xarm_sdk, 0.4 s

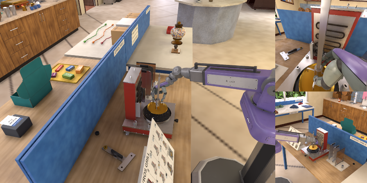R 640 -123 210, 2 52 -85, 100 -2 1, 42, tips 15 18 122, 24 77 123, 6 73 123, -8 30 70, -17 31 61. Base. Camera 549 905 1021, 18 -79 -59, -98 -22 -1
arm.set_servo_cartesian([639.6, -122.7, 210.1, 179.6, -31.7, 88.9])
arm.set_gripper_position(381)
arm.move_thumb(14.7, 18.4, 122.0)
arm.move_index(23.6, 77.0, 123.0)
arm.move_middle(5.6, 73.4, 122.8)
arm.move_ring(-8.0, 29.6, 69.8)
arm.move_little(-17.0, 30.8, 60.9)
base.move(0.0, 0.0, 0.0)

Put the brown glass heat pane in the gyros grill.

arm.set_servo_cartesian([639.5, -141.0, 228.8, 179.7, -31.6, 88.6])
arm.set_gripper_position(293)
arm.move_thumb(14.8, 24.3, 121.9)
arm.move_index(23.6, 72.5, 122.6)
arm.move_middle(6.7, 70.2, 122.8)
arm.move_ring(-9.1, 31.7, 77.6)
arm.move_little(-18.3, 32.9, 70.8)
base.move(0.0, 0.1, 0.0)
